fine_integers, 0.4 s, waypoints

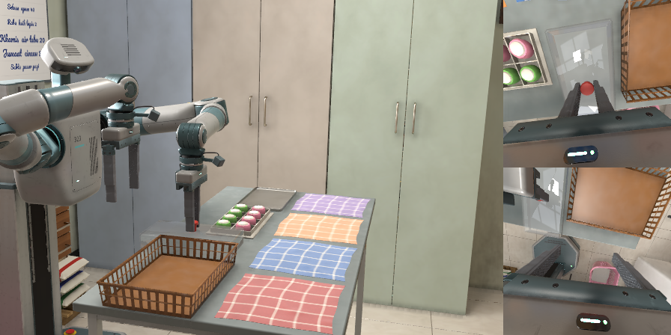R 403 -333 201, 0 0 -100, 0 -100 0, 128. L 530 -155 63, 0 0 -100, -5 -100 0, 31. Base. Camera 1005 -1646 569, -20 96 -21, 98 20 2
40284,-33297,20120,-31400,-6,43,12800,53036,-15539,6307,-31388,777,-73,3134,0,0,0

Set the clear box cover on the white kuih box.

40282,-33292,20126,-31411,-11,33,12800,52986,-15534,8057,-31458,775,-2,2956,-1,0,0
